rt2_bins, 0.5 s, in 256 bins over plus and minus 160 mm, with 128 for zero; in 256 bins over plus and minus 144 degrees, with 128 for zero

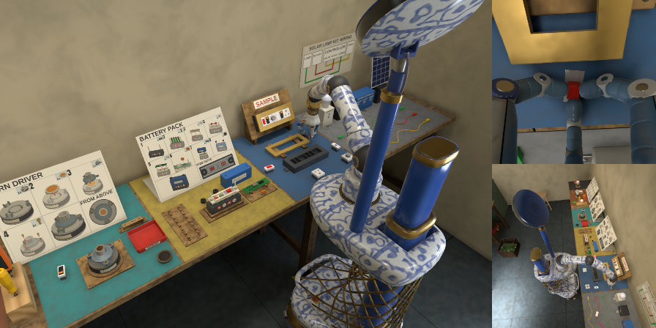R 592 -235 4, 2 0 -100, 84 -54 2, 13, tips 0 -16 133, 12 8 132, -11 7 132. Base. Camera -579 1001 1138, 64 -45 -62, -57 -82 0

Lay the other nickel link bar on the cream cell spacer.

0 126 128 175 128 128 128 255 128 128 128 128 128 128 128 128 128 128 128 128
